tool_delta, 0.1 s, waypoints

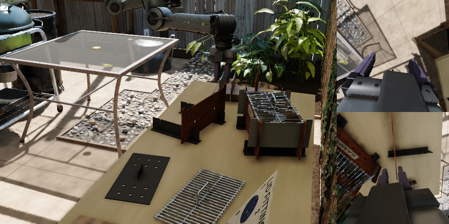R 209 473 1398, 0 100 -1, -86 1 50, 29. L 42 445 2262, 0 100 0, 50 0 -87, 94. Base. Camera 661, 0 40 91, 100 0 0

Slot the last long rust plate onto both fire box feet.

R464498500500499500500 L500500500 B500500500
